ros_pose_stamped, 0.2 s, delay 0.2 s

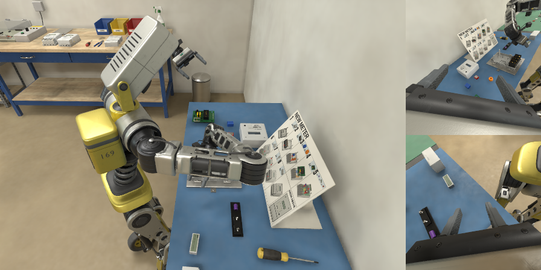R 204 -211 986, -61 -33 -72, -47 88 0, 54. L 484 267 1208, 24 -90 -36, -90 -7 -42, 110. Base. Camera -97 -759 1737, 40 66 -64, 85 -52 0
right_pose: {position: {x: 0.2045, y: -0.2113, z: 0.9860}, orientation: {x: 0.226, y: -0.900, z: 0.092, w: 0.362}}
right_gripper: {position: 0.0545}
left_pose: {position: {x: 0.4842, y: 0.2673, z: 1.2077}, orientation: {x: 0.519, y: -0.639, z: 0.517, w: 0.233}}
left_gripper: {position: 0.1100}
base: {forward: 0.0000, left: 0.0000, turn_left: 0.000}

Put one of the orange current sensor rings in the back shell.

right_pose: {position: {x: 0.2054, y: -0.2108, z: 0.9861}, orientation: {x: 0.226, y: -0.899, z: 0.093, w: 0.363}}
left_pose: {position: {x: 0.4829, y: 0.2697, z: 1.2076}, orientation: {x: 0.519, y: -0.639, z: 0.518, w: 0.233}}
base: {forward: -0.0079, left: 0.0003, turn_left: -0.036}
